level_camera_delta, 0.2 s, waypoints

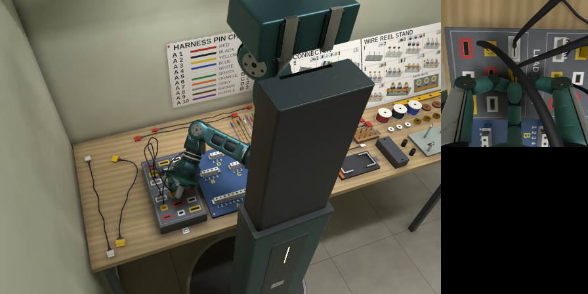R -127 1093 763, -30 95 -9, 14 13 98, 9, tips 0 -14 136, 11 6 136, 10 -6 121. Base. Camera 1924, 1 75 67, 100 -2 0

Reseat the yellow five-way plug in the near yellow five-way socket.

R504504502503501491491t500517488i476488478m501500503 B500500500
